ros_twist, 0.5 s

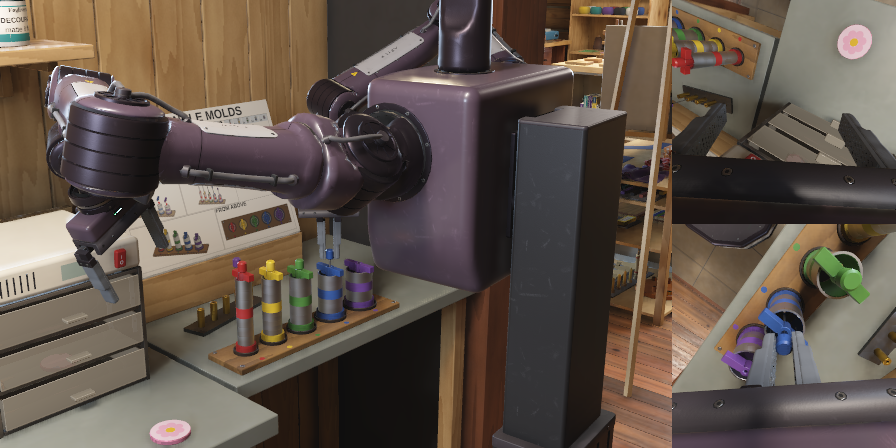R 419 -152 144, -1 -1 -100, 77 63 -1, 15. L 424 289 239, 2 -41 -91, -13 90 -41, 110. Base. Camera -532 1008 654, 60 -75 -29, -78 -63 -1

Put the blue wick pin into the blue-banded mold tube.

right_twist: {linear: {x: 0.000, y: 0.000, z: -0.027}, angular: {x: 0.00, y: 0.00, z: 0.00}}
right_gripper: {position: 0.000}
left_twist: {linear: {x: 0.000, y: 0.000, z: 0.000}, angular: {x: 0.00, y: 0.00, z: 0.00}}
left_gripper: {position: 0.110}
cmd_vel: {linear: {x: 0.000, y: 0.000}, angular: {z: 0.000}}
